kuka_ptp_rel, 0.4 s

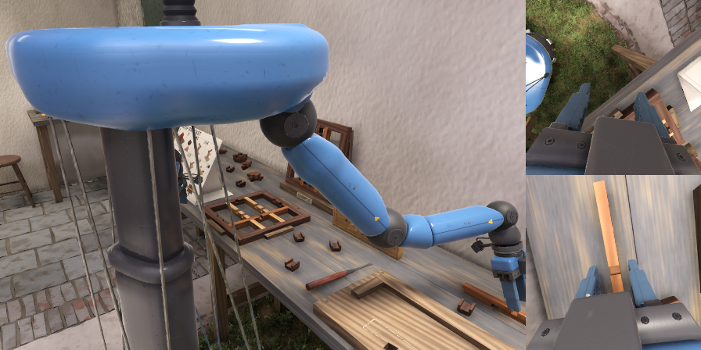R joints 47 35 60 -21 -87 67, 426 -700 53, -16 -34 -92, -91 41 1, 44. L joints 30 -11 130 0 -102 78, 364 381 88, 25 15 -96, 91 30 29, 66. Torso joints 677. Base. Camera -597 -564 714, 80 48 -36, 51 -86 -1

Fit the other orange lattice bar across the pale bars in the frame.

R: PTP_REL {A1 -0.06, A2 0.26, A3 -4.90, A4 -0.04, A5 4.46, A6 1.78}
L: PTP_REL {A1 0.06, A2 0.00, A3 -0.01, A4 0.03, A5 0.01, A6 -0.04}
